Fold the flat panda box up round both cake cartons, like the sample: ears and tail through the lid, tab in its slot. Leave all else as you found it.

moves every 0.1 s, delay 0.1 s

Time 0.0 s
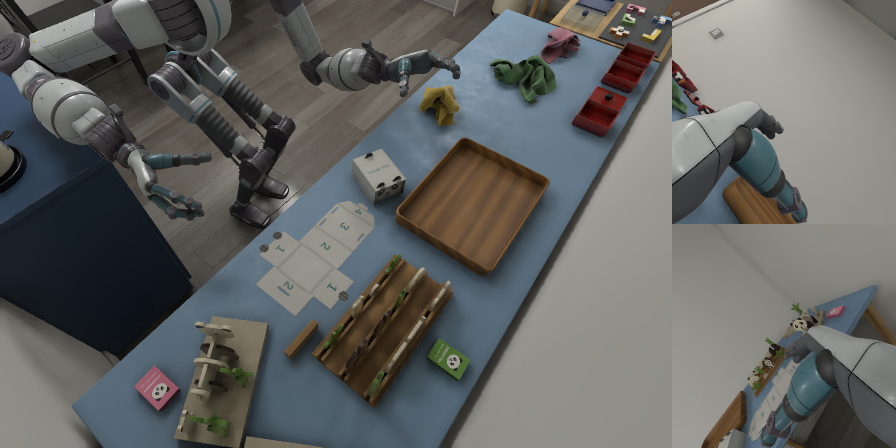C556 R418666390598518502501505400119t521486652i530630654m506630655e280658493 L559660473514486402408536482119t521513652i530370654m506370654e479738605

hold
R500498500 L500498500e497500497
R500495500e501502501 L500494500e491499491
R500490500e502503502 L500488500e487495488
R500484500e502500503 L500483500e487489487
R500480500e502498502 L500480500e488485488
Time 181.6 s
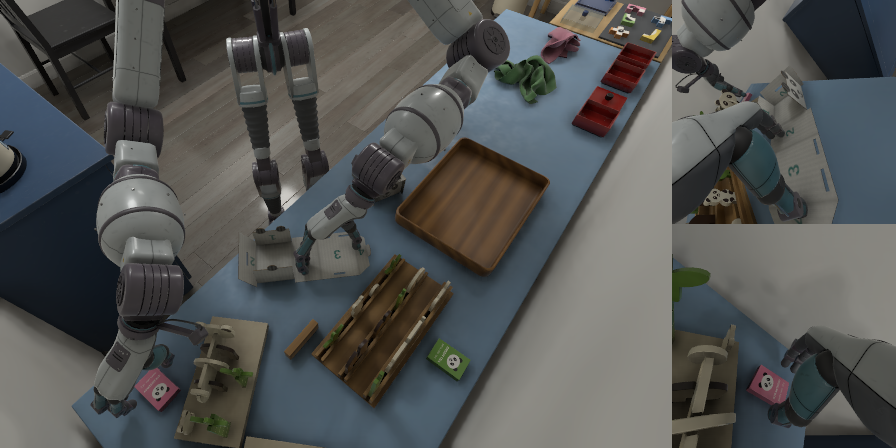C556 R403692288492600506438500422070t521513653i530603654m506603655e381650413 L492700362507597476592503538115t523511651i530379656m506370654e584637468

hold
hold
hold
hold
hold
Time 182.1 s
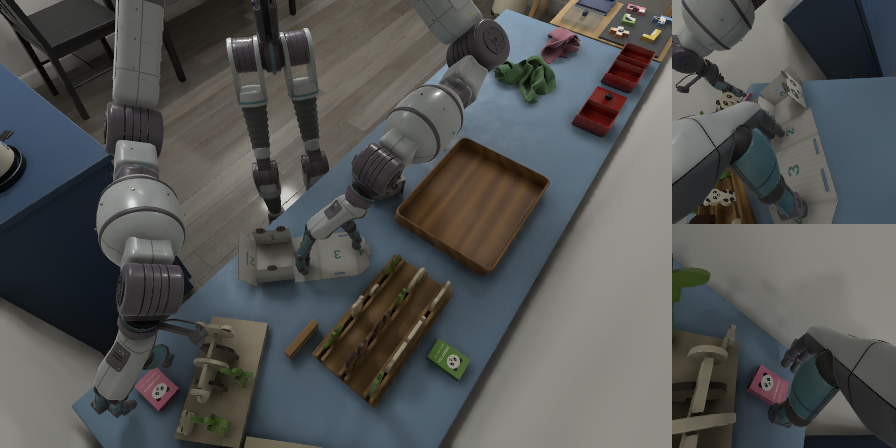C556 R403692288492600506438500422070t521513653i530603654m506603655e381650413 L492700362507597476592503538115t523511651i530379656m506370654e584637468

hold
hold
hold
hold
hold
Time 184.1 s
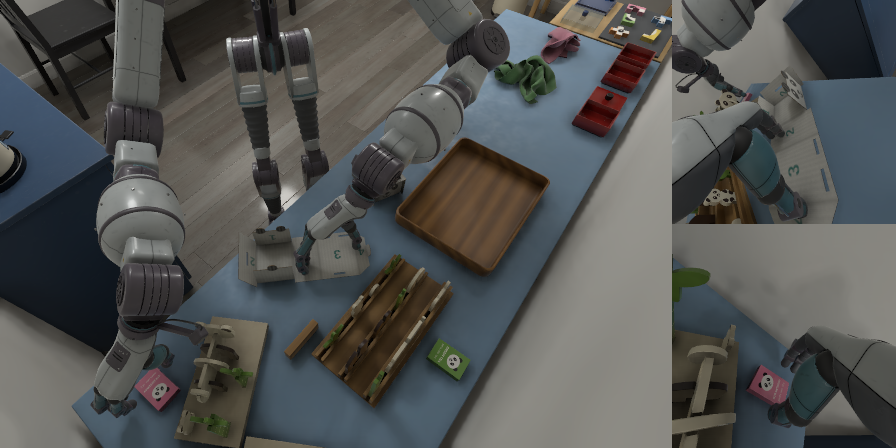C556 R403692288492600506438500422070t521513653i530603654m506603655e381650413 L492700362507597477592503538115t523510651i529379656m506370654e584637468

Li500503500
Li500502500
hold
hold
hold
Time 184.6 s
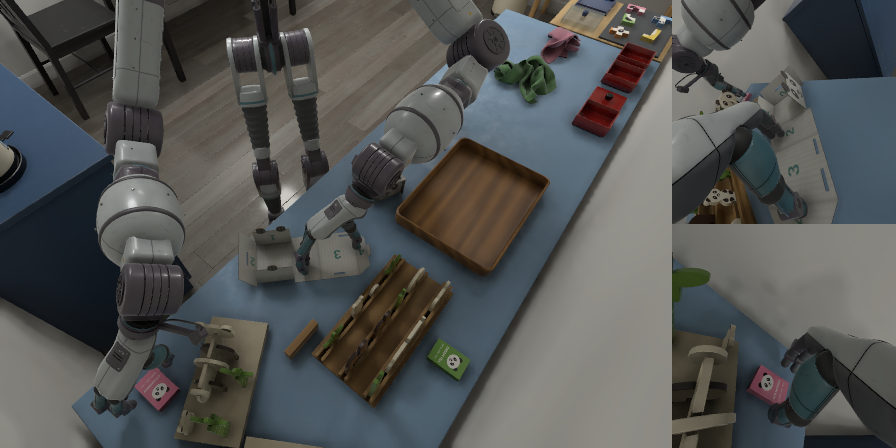C556 R403692288492600506438500422070t521513653i530603654m506603655e381650413 L492700362507597477592503538115t523510651i529379655m506370654e584637468

Li500503501
Li500504501
hold
Li500505501
L501508500
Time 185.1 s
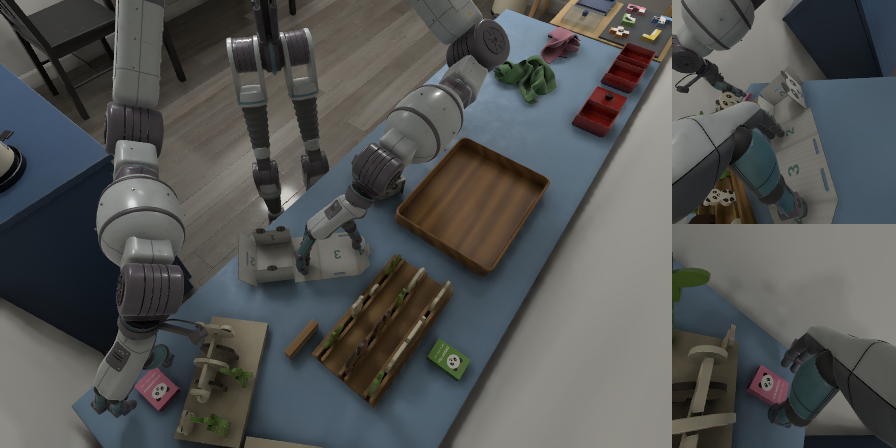C556 R403692288492600506438500422070t521513653i530603654m506603655e381650413 L492700362507597477592503538115t523510651i529379656m506370654e584637468

hold
hold
hold
hold
hold
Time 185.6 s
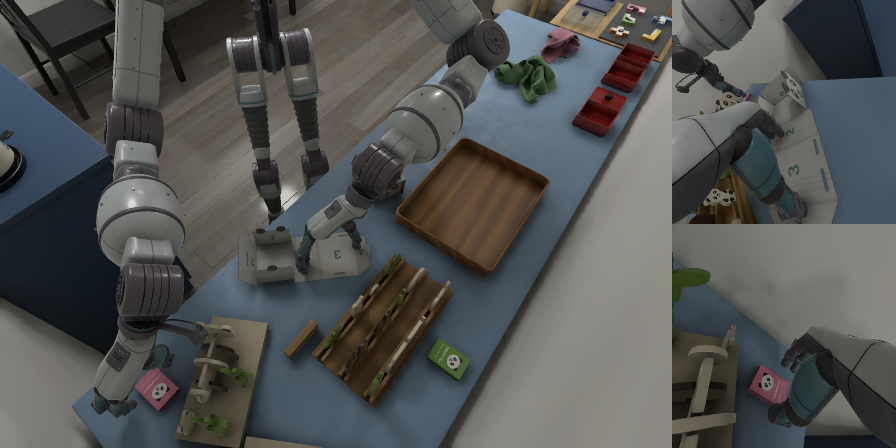C556 R403692288492600506438500422070t521513653i530603654m506603655e381650413 L492700362507597476592503538115t523511651i529379656m506370654e584637468

hold
hold
hold
hold
hold
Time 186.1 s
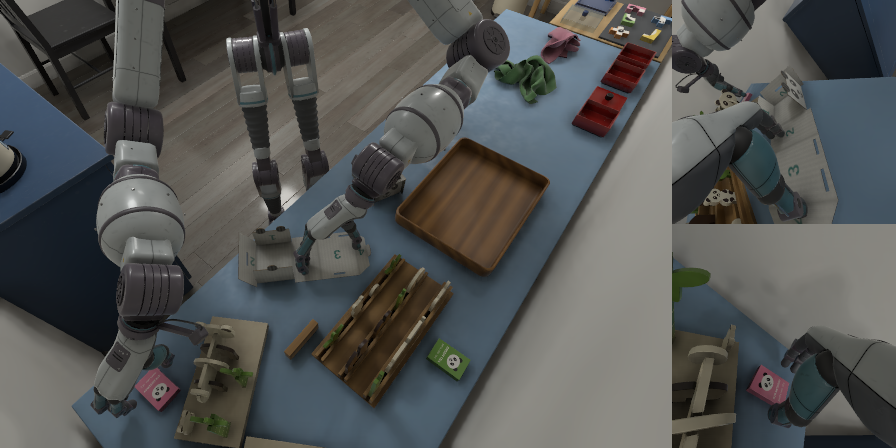C556 R403692288492600506438500422070t521513653i530603654m506603655e381650413 L492700362507597476592503538115t523511651i529379656m506370654e584637468

hold
hold
hold
hold
hold
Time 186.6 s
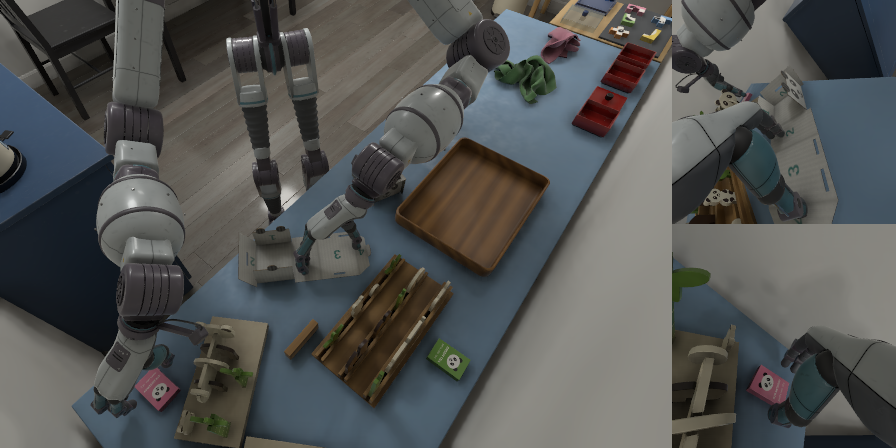C556 R403692288492600506438500422070t521513653i530603654m506603655e381650413 L492700362507597476592503538115t523511651i529379656m506370654e584637468

hold
hold
hold
Li500504501
hold
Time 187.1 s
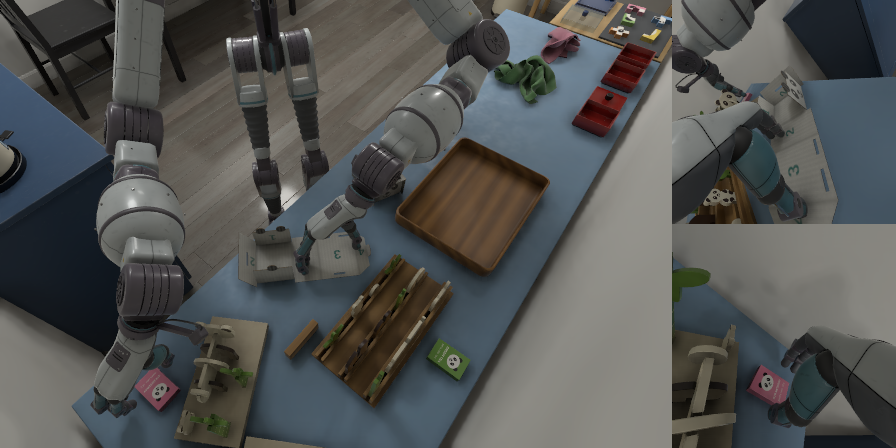C556 R403692288492600506438500422070t521513653i530603654m506603655e381650413 L492700362507597476592503538115t523511651i529379656m506370654e584637468

hold
Li500503500
Li500502500
Li500503501
Li501503501
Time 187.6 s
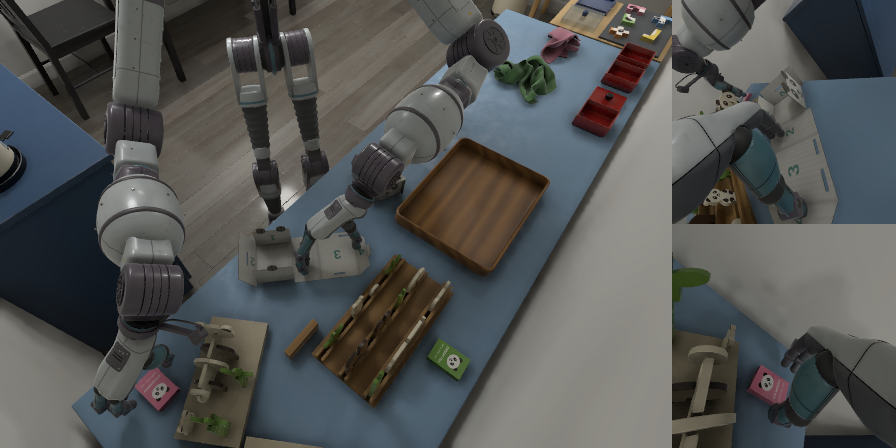C556 R403692288492600506438500422070t521513653i530603654m506603655e381650413 L492700362507597476592503538115t523510651i529379656m506370654e584637468

R503505497 L501503500
R506510494501499500500 L501495500
R506514494 L501486499500500499500
R503516497 L502479499t498502501i500496499
R501514501 L504474501t496504501i500490498e508486497
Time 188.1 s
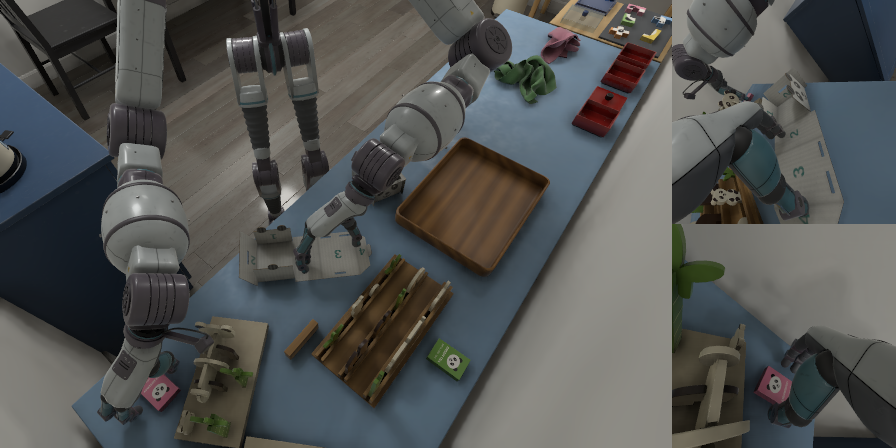C556 R405698286492599507438500421070t521513653i530603654m506603655e384649412 L493693361508597477592502538116t525511652i530379656m506370654e585635467

L506469502i500490497
L508469501
L508477502
L506487500
R500501500
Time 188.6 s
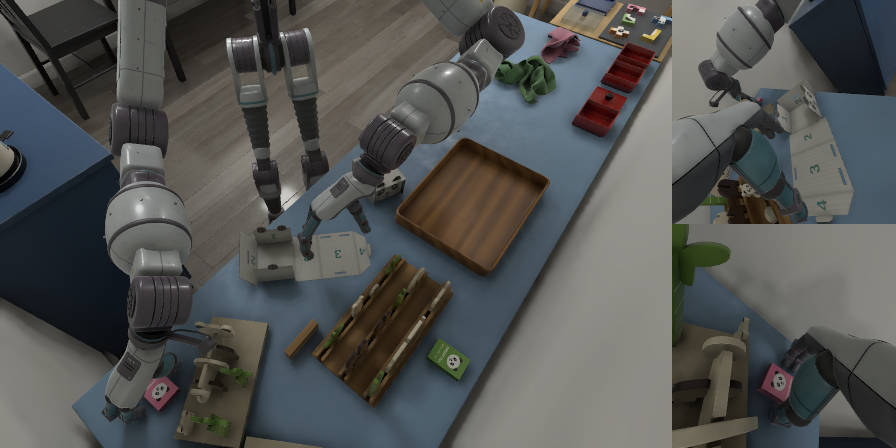C556 R405699286492599506438500421070t521513653i530603654m506603655e384650412 L496680362508597476592502538119t522514652i530371653m506370654e590628467

hold
L499501500
hold
hold
hold
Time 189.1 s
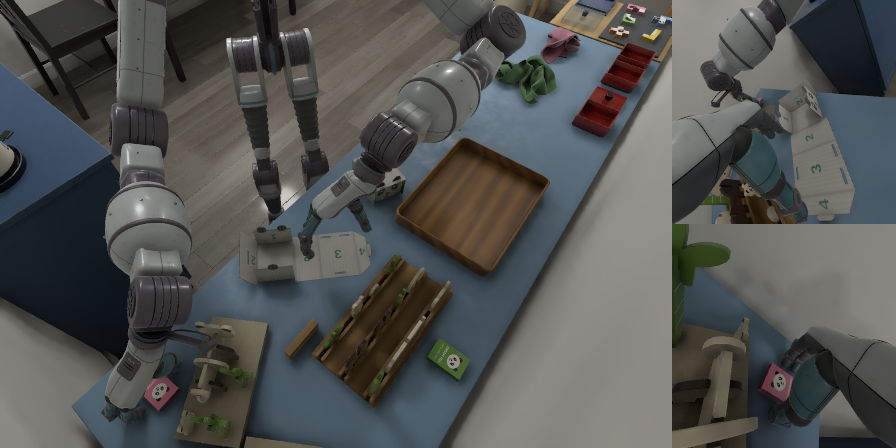C556 R405699286492599506439500421070t521513653i530603654m506603655e384650412 L496680362508597477592502538119t522514652i530371653m506370654e590628467

R500502501
hold
hold
hold
L500501500
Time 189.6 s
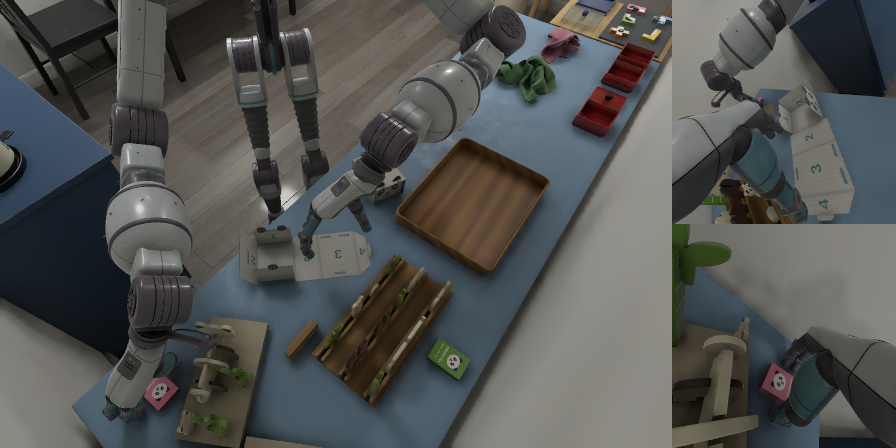C556 R405699286492599506439500421070t521513653i530603654m506603655e384650413 L496680362508597477592502538119t522514652i530371653m506370654e590628467

hold
hold
Ri499500501
hold
hold
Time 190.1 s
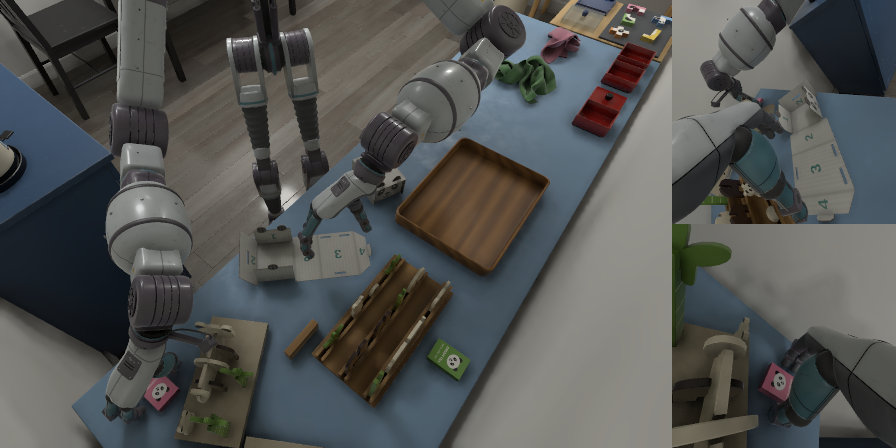C556 R406699286492599506439500421070t521512653i530603655m506603655e384650413 L496681362508597477592502538119t522514652i530371653m506370654e590628467

R499502500
hold
hold
Ri500500499
hold
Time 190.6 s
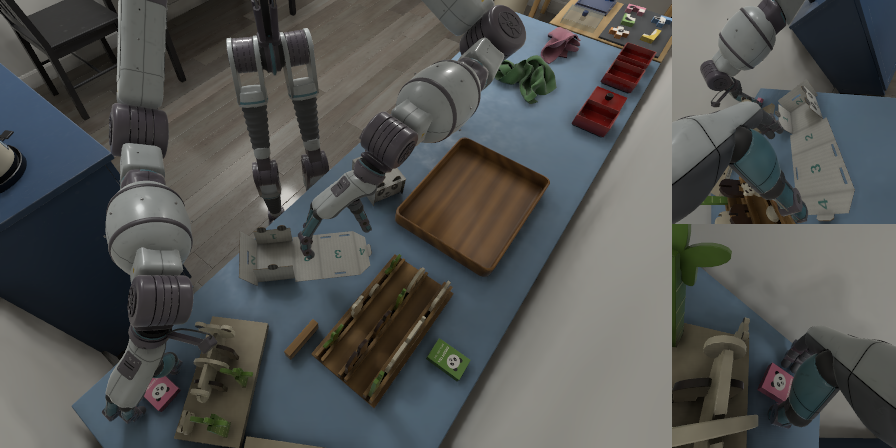C556 R405699286492599506439500421070t521512653i529603655m506603655e384650413 L496681362508597477592502538119t522514652i530371653m506370654e590628467

hold
hold
hold
hold
hold
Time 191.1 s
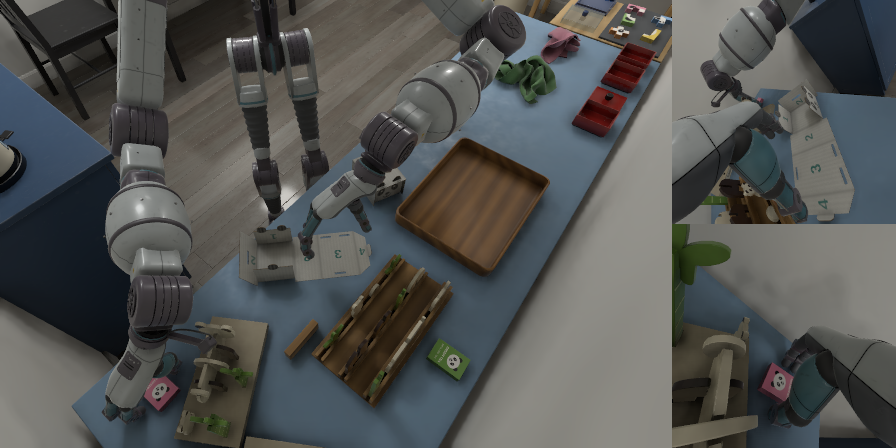C556 R405699286492599506439500421070t521512653i530603654m506603655e384650413 L496681362508597477592502538119t522514652i530371653m506370654e590628467

Ri501500500
hold
hold
hold
Ri500500501
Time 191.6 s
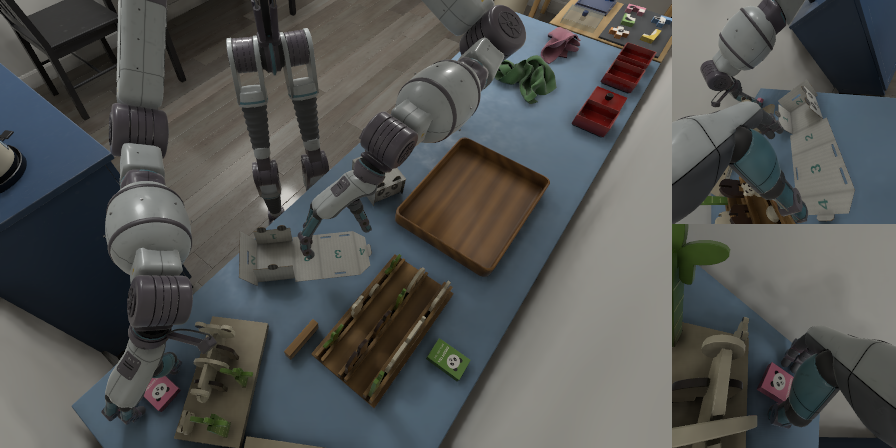C556 R405699286492599506438500421070t521512653i530603654m506603655e384650413 L496681362508597477592502538119t522514652i530371653m506370654e590628467

hold
hold
hold
hold
hold
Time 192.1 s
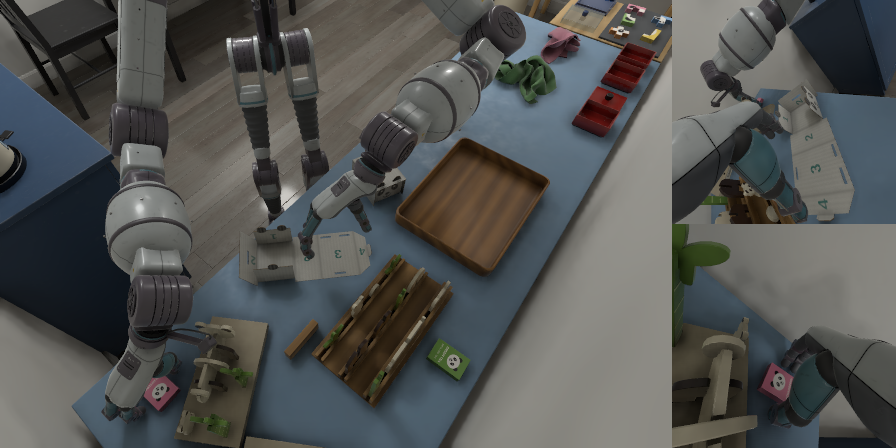C556 R405699286492599506438500421070t521512653i530603655m506603655e384650413 L496681362508597477592502538119t522514652i530371653m506370654e590628467

hold
Ri499500500
hold
Ri500500499
hold
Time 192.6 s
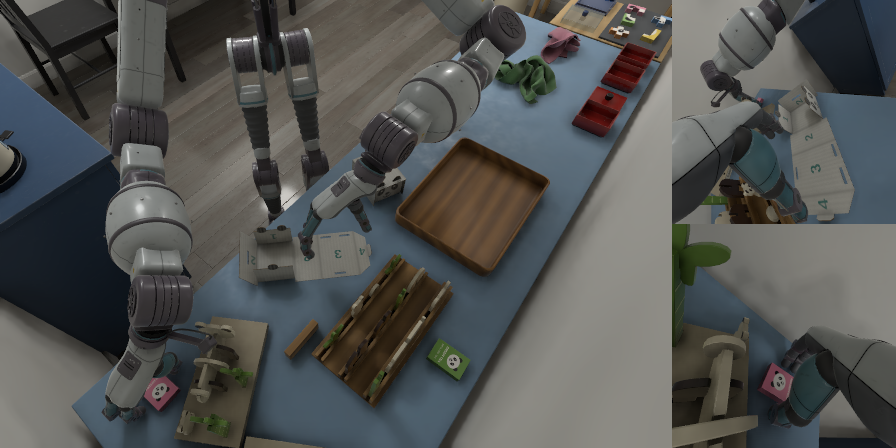C556 R405699286492599506439500421070t521512653i530603654m506603655e384650413 L496681362508597477592502538119t522514652i530371653m506370654e590628467

hold
hold
hold
hold
hold
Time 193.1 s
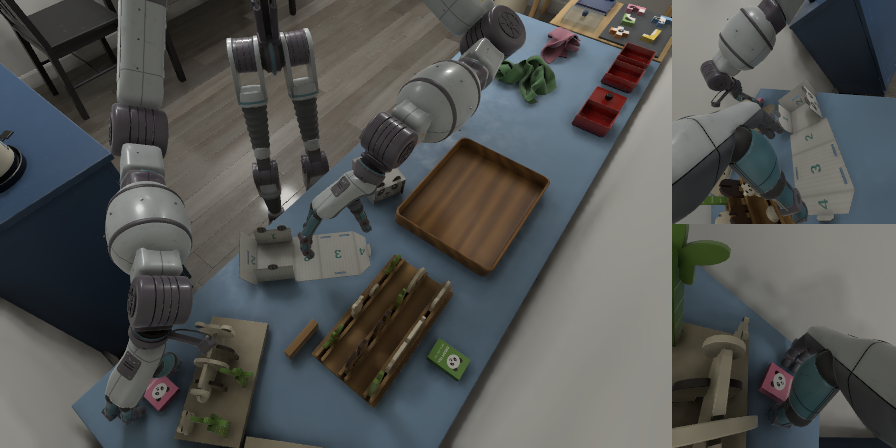C556 R405699286492599506439500421070t521512653i530603654m506603655e384650413 L496681362508597477592502538119t522514652i530371653m506370654e590628467

Ri500500501
hold
hold
hold
hold
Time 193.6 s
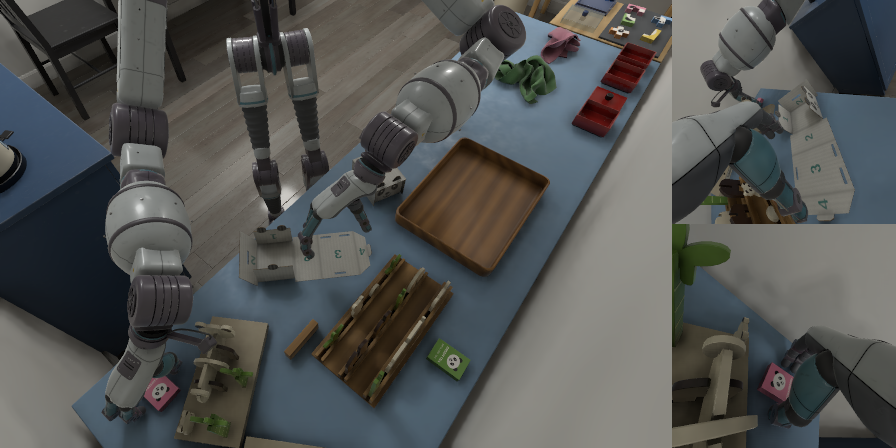C556 R405699286492599506439500421070t521512653i530603655m506603655e384650413 L496681362508597477592502538119t522514652i530371653m506370654e590628467

hold
hold
hold
hold
hold
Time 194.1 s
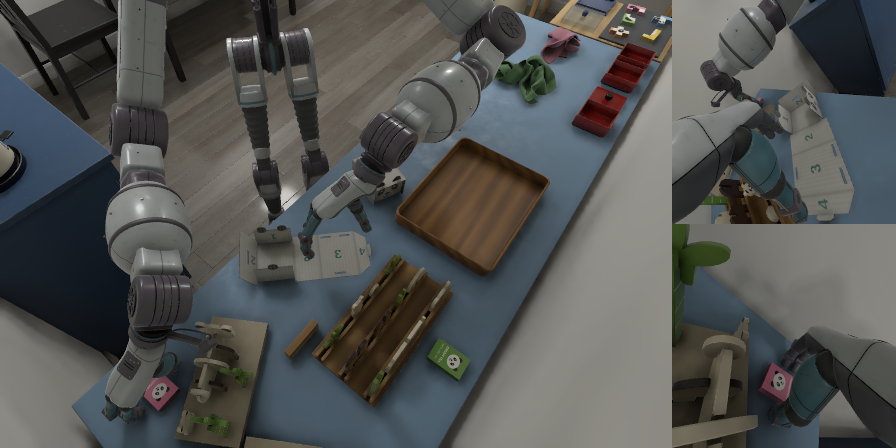C556 R405699286492599506439500421070t521512653i530603655m506603655e384650413 L496681362508597477592502538119t522514652i530371653m506370654e590628467

hold
Rt500502501i500499500m500499500 L504492496499499501500t499495501i499504501m500501500
Rt500506501i500496500m500495500 L508481491498499503500t499491501i499509501m500505500
Rt500509500i500493500m500492500 L515468484496498505500t500489501i500512501m500508500
Rt500510500i500489500m500490500 L522462478495497505500t500489500i500512500m500510500
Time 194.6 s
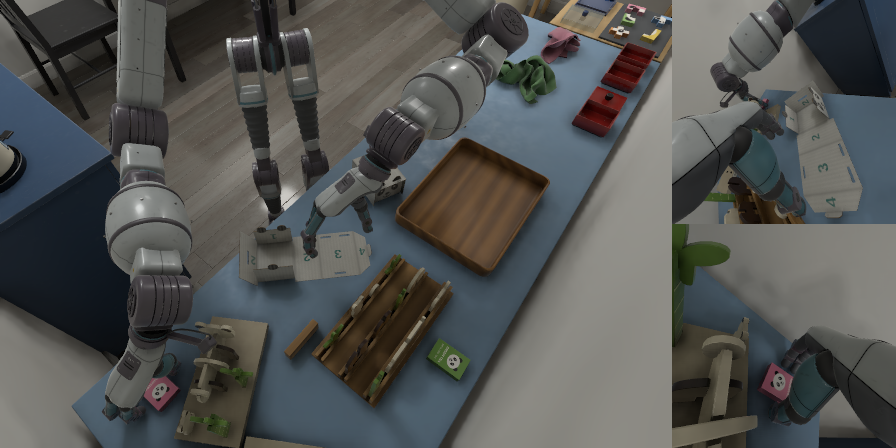C556 R405699286492599506439500421062t521518654i530601655m506598655e384650413 L499673358504596474591507540106t522504653i530380654m506374654e592626468

Rt500510500i500488500m500489500 L528465471494496505500t500490500i500510500m500510500
Rt500509500i500488500m500495500 L531474466493495504500t500490500i500510500m500511500
Rt500498500i500494500m500500499 L535487461493493503500m500511500e502494497
R500500500t500500499i500498499m500498499 L538495457494492502500t500494500i500506500m500511500
R500492500t500504499i500496499m500496499 L541500455496491501500t500496500m500505500
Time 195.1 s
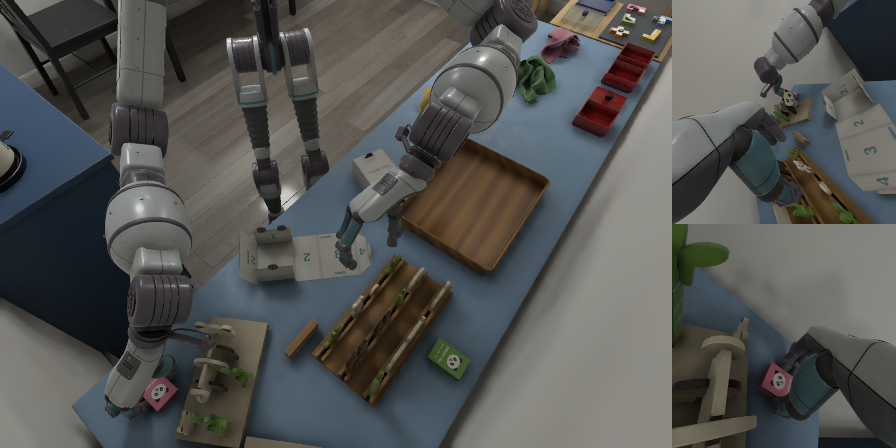C556 R405699286492599506438500421048t521522654i530590655m506591654e384650413 L517661338501593463586518548077t522491653i530394654m506392654e594622466

R500480500t501510499i500495499m500496500 L541500454498491501500t500496500m500505500
R500471500t501511498i500495499 L540500453501490501500i500503500m500501500
R499469503499499500500m500497499e490495498 L540503454504489501500t499500500i500501500m500501500
R497470509497496500500t500510498i500494499m500495499 L536509458507490501500t500499500i500501500m500501500
R494471516494493499500 L531515463508491501500i500499500
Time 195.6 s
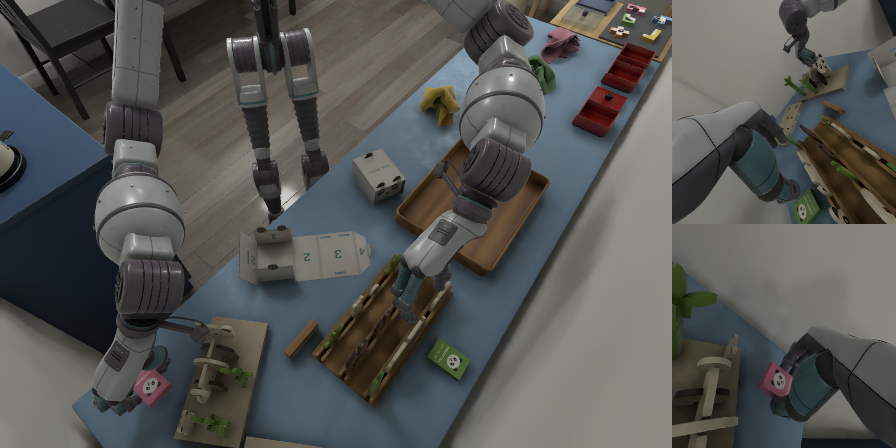C556 R405684288492600503441498420045t522525653i530590655m506590655e379649413 L538662313504595469575518564071t521488653i530398654m506396654e585619453

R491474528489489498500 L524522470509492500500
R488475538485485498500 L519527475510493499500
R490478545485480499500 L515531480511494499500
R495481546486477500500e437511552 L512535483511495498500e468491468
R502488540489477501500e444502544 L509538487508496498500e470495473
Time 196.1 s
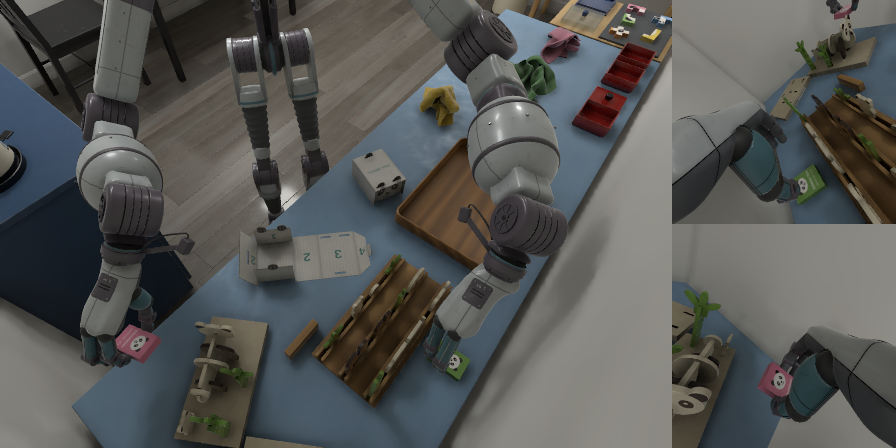C556 R401671307495597476468476409044t522525653i530590655m506590655e351659437 L549677301506599488567505574070t522487653i530397654m506396654e569616435

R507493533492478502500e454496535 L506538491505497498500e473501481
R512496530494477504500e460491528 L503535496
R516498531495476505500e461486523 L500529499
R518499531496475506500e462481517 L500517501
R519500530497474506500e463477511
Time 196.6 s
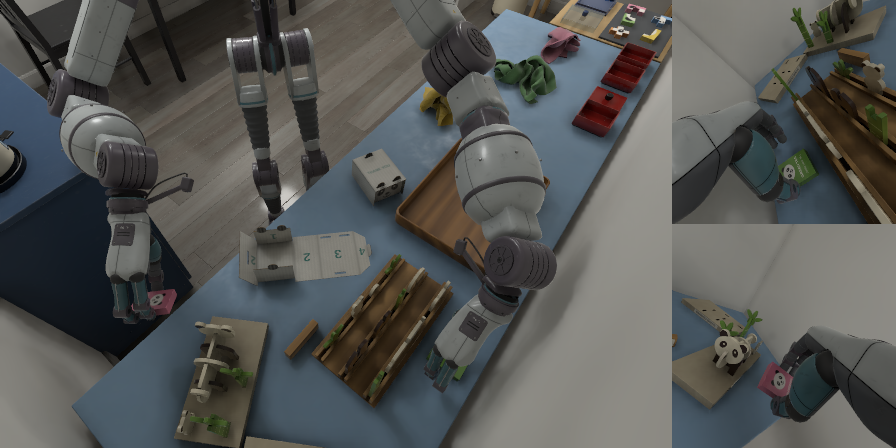C556 R410668325500593462517463409044t522525653i530590655m506590655e329654452 L551693299508599493565500576070t522487653i530397654m506396654e559618429

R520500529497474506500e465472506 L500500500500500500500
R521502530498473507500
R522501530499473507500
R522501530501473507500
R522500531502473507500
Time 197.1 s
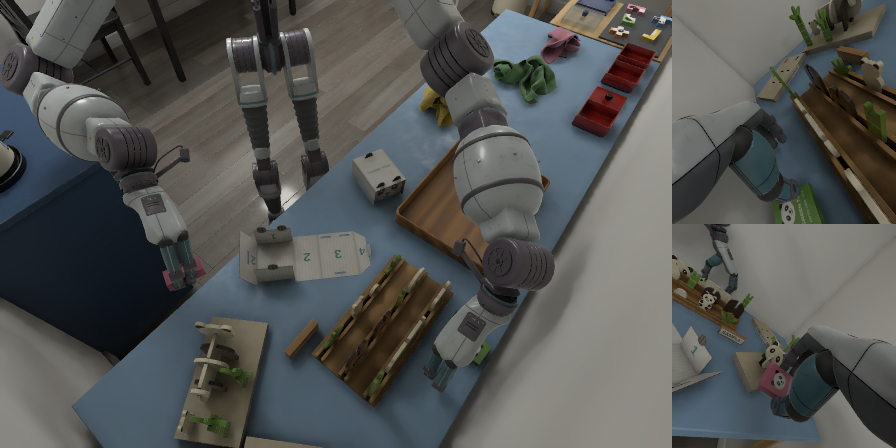C556 R422668341505592461563467430044t522525653i530590655m506590655e313638452 L551693299508599493565500576070t522487653i530397654m506396654e559618429

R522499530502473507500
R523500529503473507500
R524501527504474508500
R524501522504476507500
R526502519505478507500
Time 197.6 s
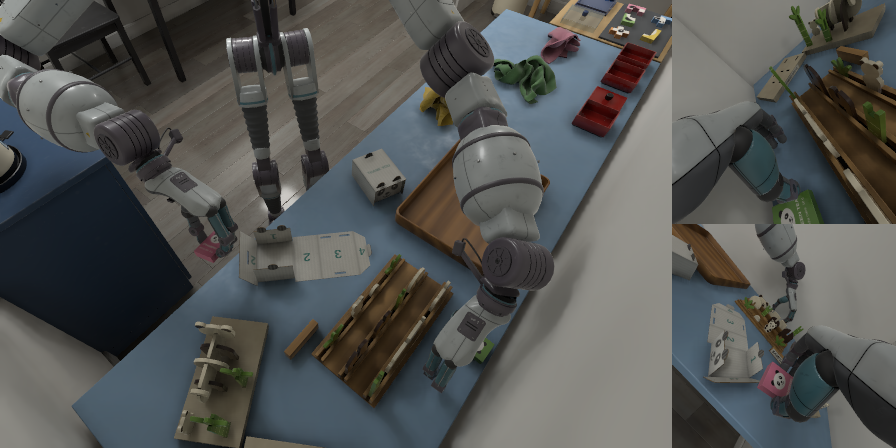C556 R434669355507594467590480463044t522525653i530590655m506590655e310624441 L550693299508599493565500576070t522487653i530397654m506396654e559618429

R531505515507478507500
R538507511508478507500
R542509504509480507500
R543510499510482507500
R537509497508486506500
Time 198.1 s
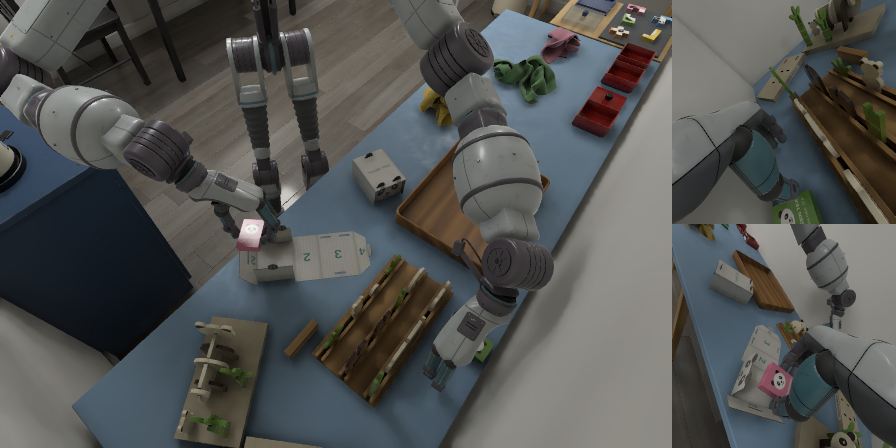C556 R456674360503599485600497501044t522525653i530590655m506590655e328627422 L551693298508599493565500576070t522487653i530397654m506396654e559618429

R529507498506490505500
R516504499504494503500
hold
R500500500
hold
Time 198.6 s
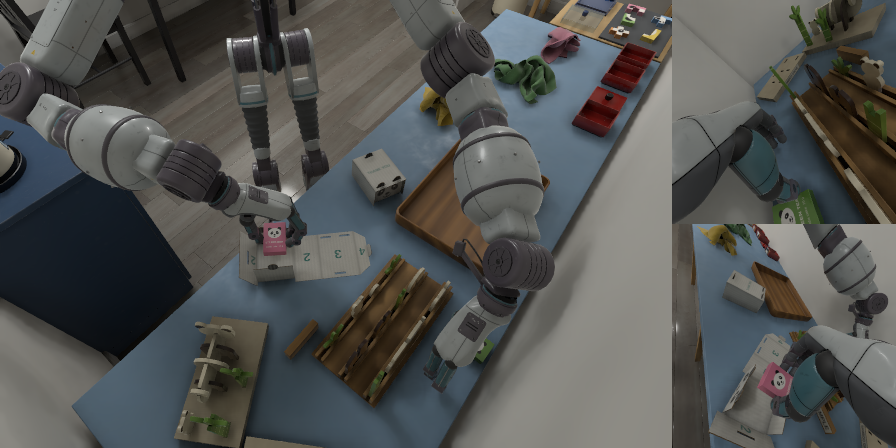C556 R462675360500600490600500508044t522525653i530590655m506590655e339629415 L550693299508599493565500576070t522487653i530397654m506396654e559618429

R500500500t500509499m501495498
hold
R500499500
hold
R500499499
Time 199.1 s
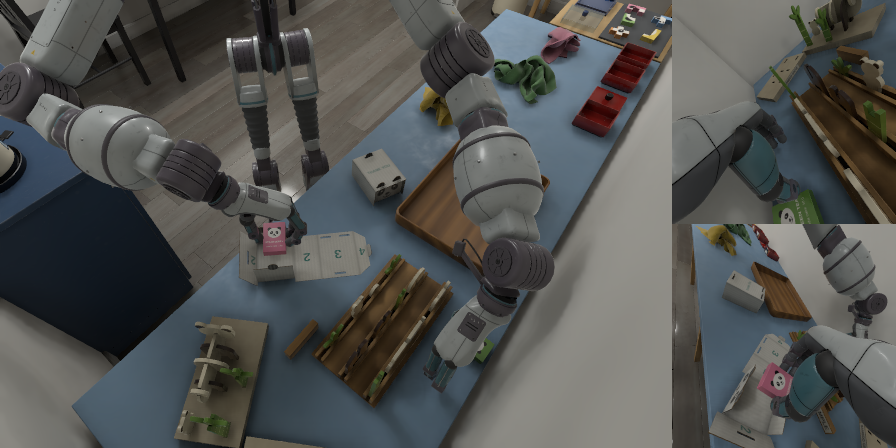C556 R462675360501599490600500508044t522524653i530589655m506589654e339629415 L551693299508599493565500576070t522487653i530397654m506396654e559618429

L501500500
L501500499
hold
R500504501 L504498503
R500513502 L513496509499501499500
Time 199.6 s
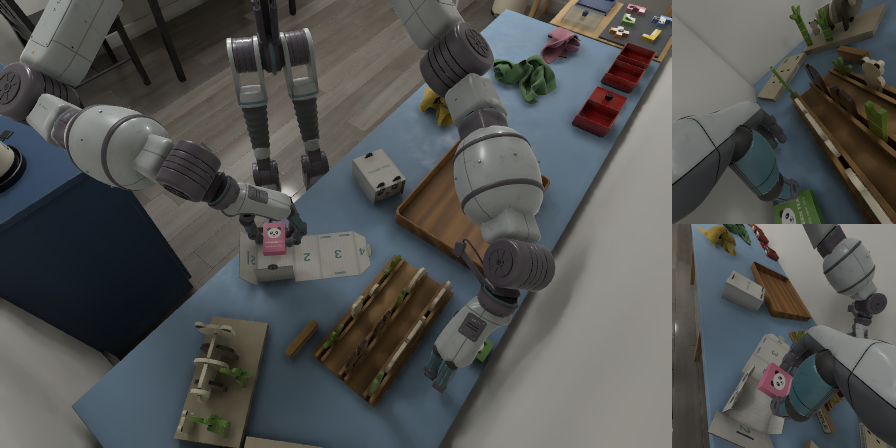C556 R462676359501600490600500508044t522524653i530589655m506589654e339629416 L552692299508599493565500576070t522487653i530397654m506396654e559617430

R501521502499500499500 L522496514498502498500
R501524502 L527498517498503498500
R500526501 L528500517499503498500
R500527500 L525502515499502499500
R500527500 L518503511499501499500
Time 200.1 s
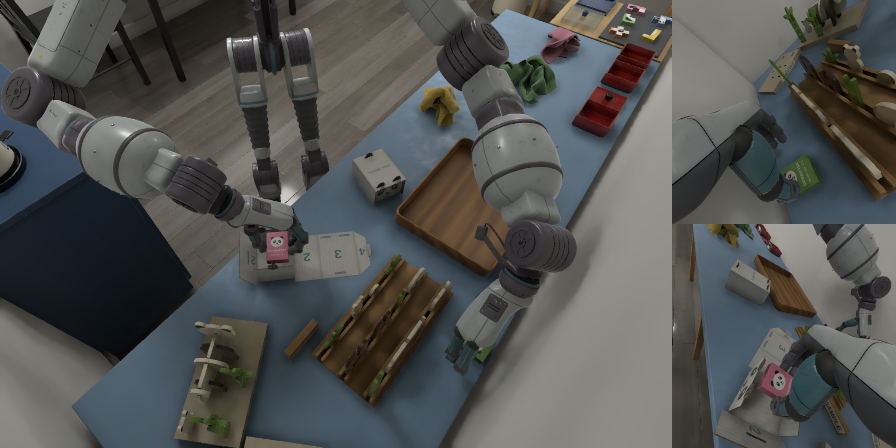C556 R462690360502599489600499508044t522524653i530589655m506589654e340635419 L566692307511599489568500573070t522487653i530397654m506396654e570620439

R500523500 L508503506
R499519500 L502500501
R499514500
R500509500
hold
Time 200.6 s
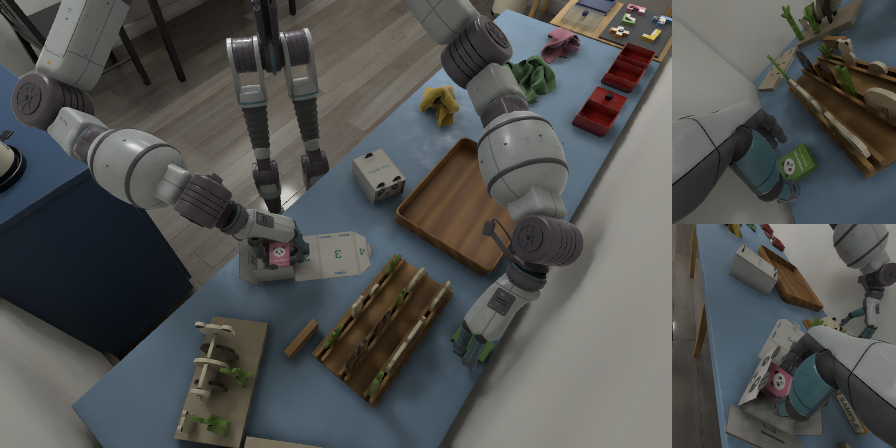C556 R462698360502599489600499508044t522524653i530589655m506589654e341638421 L567692308512599489569500573070t522487653i530397654m506396654e572620440

R500501501
hold
hold
hold
hold
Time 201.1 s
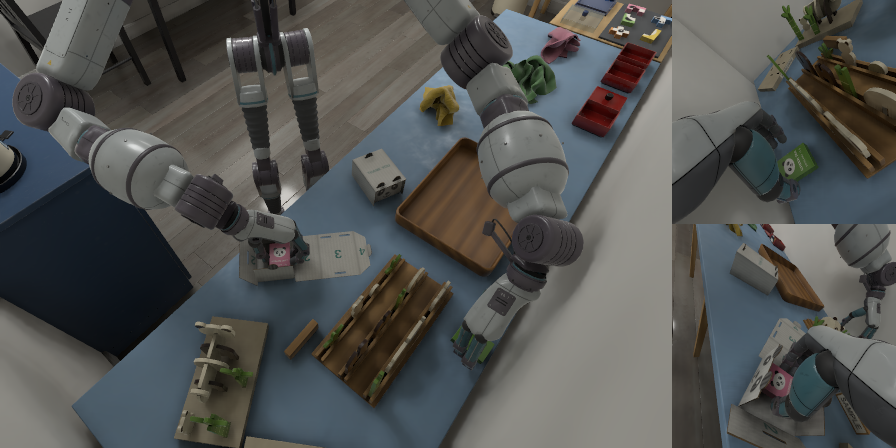C556 R462698360502599489600499508044t522524653i530589655m506589654e341638421 L567692308512599489569500573070t522487653i530397654m506396654e572620440

hold
L499499500
hold
hold
hold
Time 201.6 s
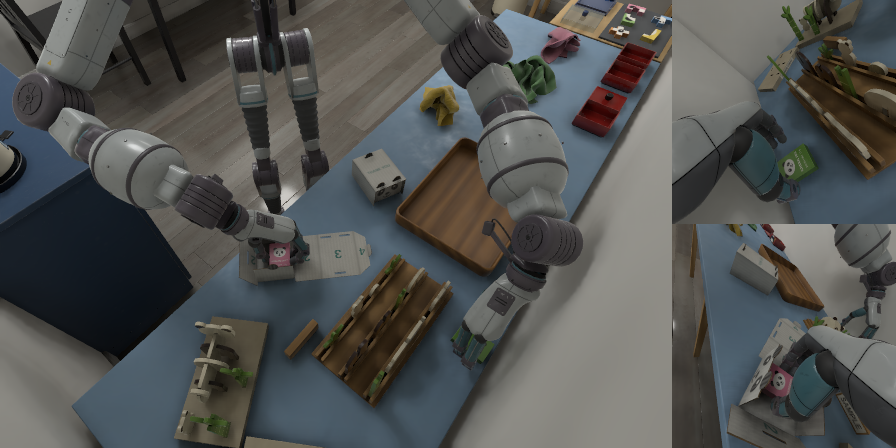C556 R462698360502599489600499508044t522524653i530589655m506589654e341638421 L567692308512599489569500573070t522487653i530397654m506396654e572620440

Rt500506499i500497499m500497499 L500507501
Rt500501500i500499500m500499500 L500514501
Rt500499500i500501500m500501500 L500518501
R500498499 L500515500
R500490499t500499500i500501500m500501500e498493495 L500509500
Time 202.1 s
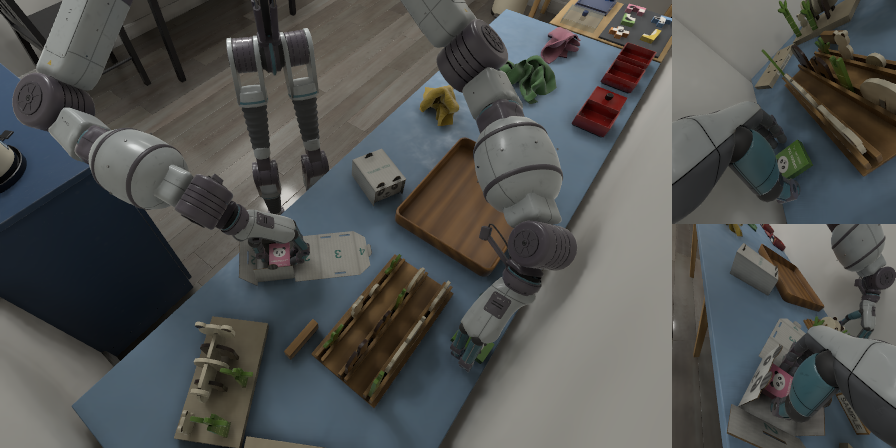C556 R462698360501599489600499508048t521522653i530590655m506591654e341638421 L567699308511599489569500573070t522487653i530397654m506396654e569623440

R500479500i500501500m500501500 L500503500500501500500
R500469500t500496500i500505500m500505500
R499465500t500492500i500509500m500509500
R497465497503503498500t500493500i500509500m500509500
R494471495505506496500t500496500
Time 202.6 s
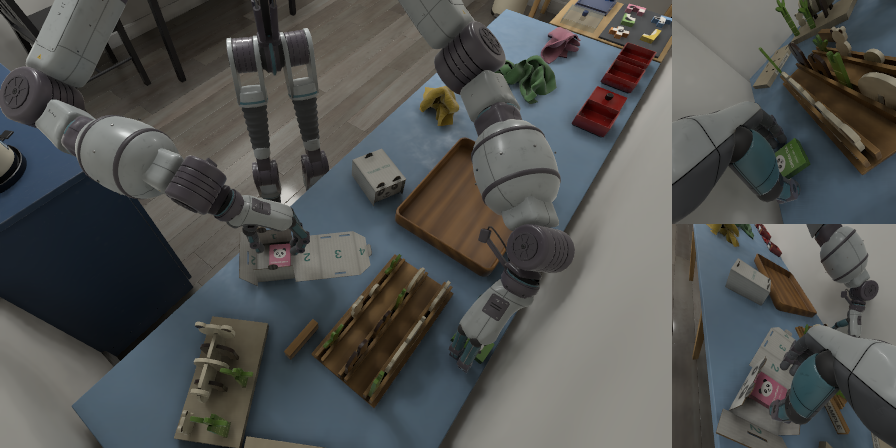C556 R461681359503600491600497505065t521515653i530600655m506600654e338632418 L567699308511599489569500572070t522487653i530397654m506396654e569623439

R491481494507509494500t500499500
R488489493508511492500
R485495491510514490500
R483498489511516488500
R481500489512517487500
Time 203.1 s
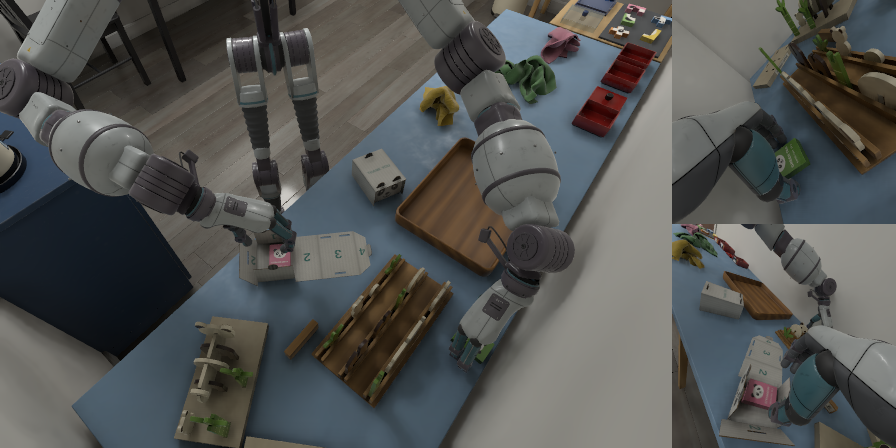C556 R455676356519598504597483482067t521514653i530601655m506601654e330632424 L567699308511599489569500572070t522487653i530397654m506396654e569623439

R480501489513518487500
R480502489513519487500
R481503490513518487500
R481504490512518487500
R483504491511517487500e486504521 Li501500501
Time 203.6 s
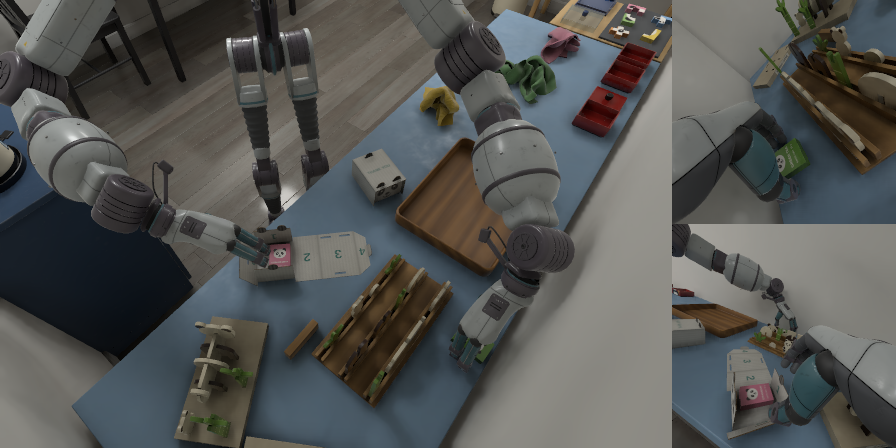C556 R446676351546587516578469445067t521514653i530601655m506601654e322635436 L567699308511599489569500572070t522487653i530397654m506396654e569623439

R483504492511517488500
R483505492512518488500
R483508492513519486500
R483509492514519486500
R484509493513519487500
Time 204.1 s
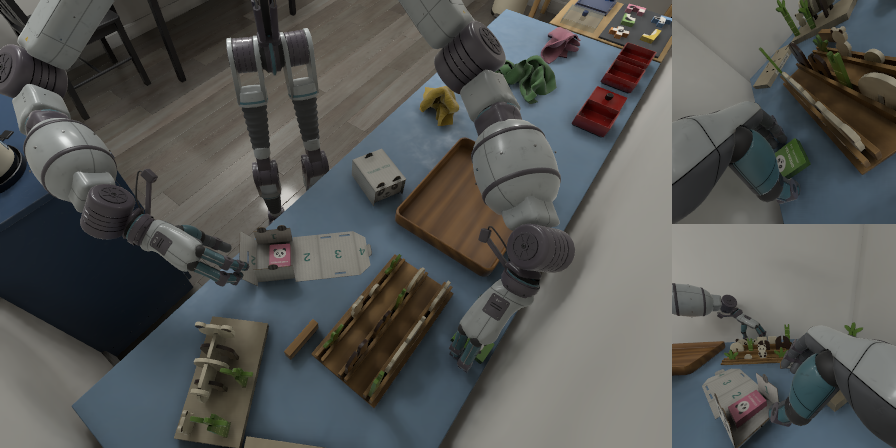C556 R437678346572568515546470416067t521514653i530601655m506601654e316639448 L567699308511599489569500572070t522487653i530397655m506396654e569623439

R486509494512518488500 Li500500499
R490508496509514490500
R493506497506509493500
hold
hold
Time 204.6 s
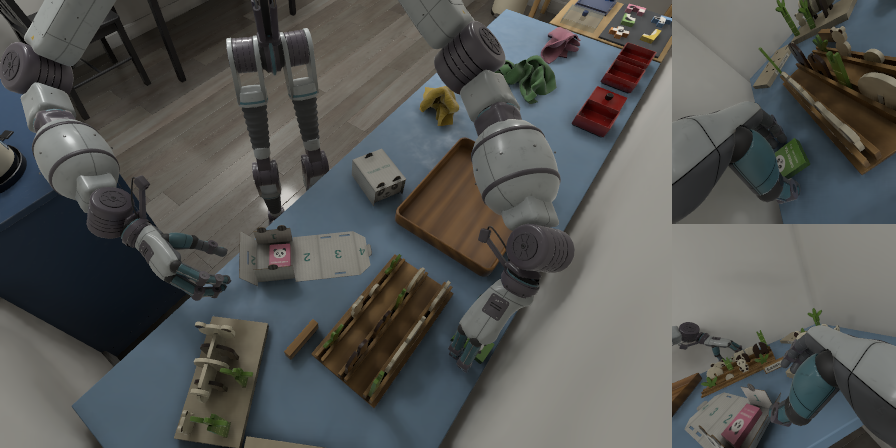C556 R432681344584554507522478405067t521514653i530601655m506601654e315642455 L567699308511599489569500572070t522487653i530397654m506396654e569623439

Li499501500
hold
Lt500498500i500502500m500502500
Lt500495500i500506500m500505500
Lt500492500i500509500m500508500
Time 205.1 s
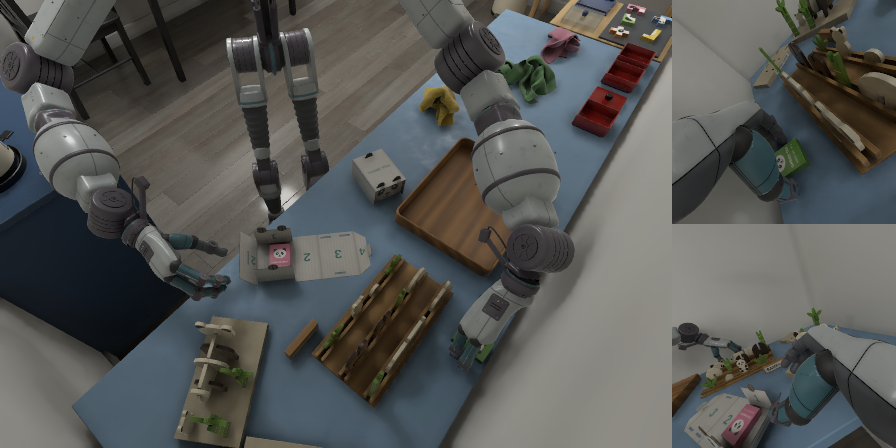C556 R433681344584554507522478405067t521514653i530601655m506601654e315642455 L567699308511599489569500572063t522484653i530401654m506400654e569623439

Lt500490500i500510500m500510500
Lt500489500i500511500m500511500
Lt500490500i500504500m500505500
Lt500503500i500499500m500501500
L500501500t500499499i500501499m500501499
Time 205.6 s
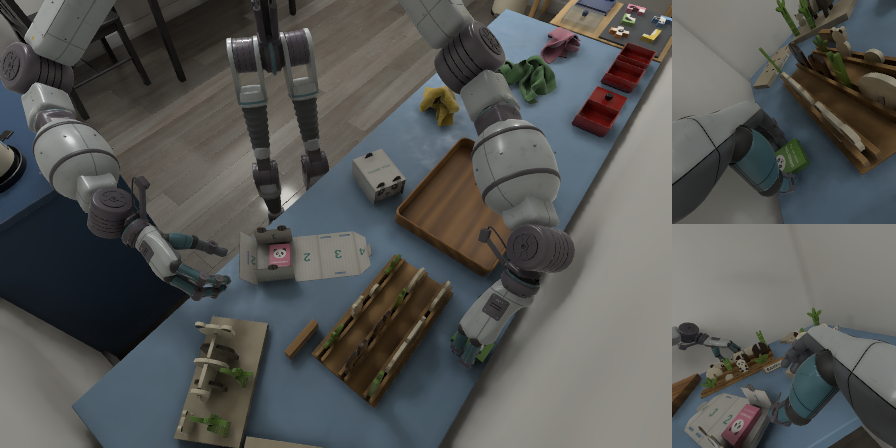C556 R433681344584554507522478405067t521514653i530601655m506601654e315642455 L567699308511599489569500572047t522476654i530408655m506408655e569623439

Lt500495499i500505499m500502499
Lt500491498i500506499m500503499
L500499500t500492499
L500490500t501492499i500506500m500504500e507493501
L500479500e511490503
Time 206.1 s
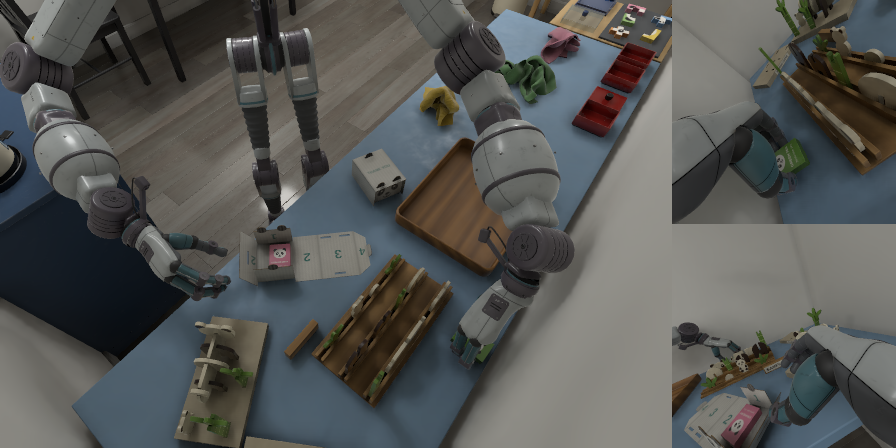C556 R433681344584554507522478405067t521514653i530601655m506601654e315642455 L567697308512599489569500572045t522475653i530410654m506410655e570622440

L500470499t501492499m500504499e513489504
L499469501
L496468503499501501500
R500499500500501500500 L492466504497502501500
R500500500 L484463509495504501500
